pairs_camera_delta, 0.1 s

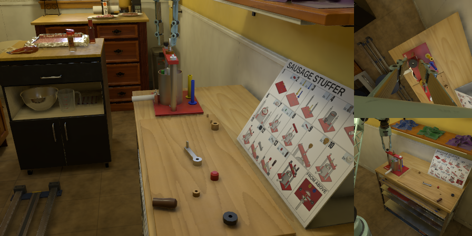R -42 -328 1358, 0 91 40, 89 18 -42, 44. Base. Camera 1378, -1 -91 -41

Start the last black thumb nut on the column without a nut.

position x=+0 y=-8 z=-3 grip=+1 | base forward=+0 left=+0 turn_left=+0.0
